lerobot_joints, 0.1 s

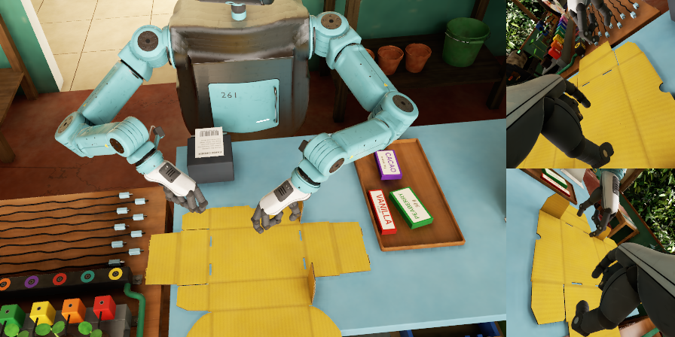R joints 61 45 -37 116 72 -77 -1, 511 -155 941, 7 7 -100, 59 80 10, 28, tips 16 17 110, 16 76 111, 6 43 73. L joints 85 27 -64 86 83 -71 -16, 568 49 930, 0 0 -100, -35 94 0, 44, tips 15 -6 121, 15 -87 121, 6 -43 74. Torso joints 226. Base. Camera 1199 -13 1796, -68 2 -73, 7 100 -4
{"right_j1.pos": 60.8, "right_j2.pos": 44.8, "right_j3.pos": -36.8, "right_j4.pos": 115.8, "right_j5.pos": 71.8, "right_j6.pos": -77.4, "right_j7.pos": -1.0, "right_grip.pos": 29, "right_thumb_x.pos": 15.9, "right_thumb_y.pos": 17.2, "right_thumb_z.pos": 109.8, "right_index_x.pos": 16.1, "right_index_y.pos": 76.0, "right_index_z.pos": 110.7, "right_middle_x.pos": 6.1, "right_middle_y.pos": 43.5, "right_middle_z.pos": 73.4, "left_j1.pos": 84.6, "left_j2.pos": 26.7, "left_j3.pos": -64.1, "left_j4.pos": 86.2, "left_j5.pos": 83.4, "left_j6.pos": -70.8, "left_j7.pos": -16.4, "left_grip.pos": 46, "left_thumb_x.pos": 15.1, "left_thumb_y.pos": -5.7, "left_thumb_z.pos": 121.3, "left_index_x.pos": 14.9, "left_index_y.pos": -86.8, "left_index_z.pos": 121.2, "left_middle_x.pos": 6.2, "left_middle_y.pos": -43.3, "left_middle_z.pos": 74.2, "t1.pos": 226.2, "forward.pos": 0.0, "left.pos": 0.0, "turn_left.pos": 0.0}

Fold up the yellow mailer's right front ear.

{"right_j1.pos": 58.4, "right_j2.pos": 47.5, "right_j3.pos": -35.4, "right_j4.pos": 119.4, "right_j5.pos": 71.4, "right_j6.pos": -76.6, "right_j7.pos": 2.4, "right_grip.pos": 17, "right_thumb_x.pos": 15.9, "right_thumb_y.pos": 27.2, "right_thumb_z.pos": 107.8, "right_index_x.pos": 17.1, "right_index_y.pos": 67.0, "right_index_z.pos": 108.7, "right_middle_x.pos": 6.0, "right_middle_y.pos": 43.5, "right_middle_z.pos": 70.4, "left_j1.pos": 80.2, "left_j2.pos": 30.1, "left_j3.pos": -66.1, "left_j4.pos": 93.3, "left_j5.pos": 74.3, "left_j6.pos": -66.2, "left_j7.pos": -3.8, "left_grip.pos": 50, "left_thumb_x.pos": 15.4, "left_thumb_y.pos": -3.8, "left_thumb_z.pos": 123.5, "left_index_x.pos": 14.9, "left_index_y.pos": -89.8, "left_index_z.pos": 125.2, "left_middle_x.pos": 6.2, "left_middle_y.pos": -43.3, "left_middle_z.pos": 74.5, "t1.pos": 226.2, "forward.pos": 0.0, "left.pos": 0.0, "turn_left.pos": 0.0}
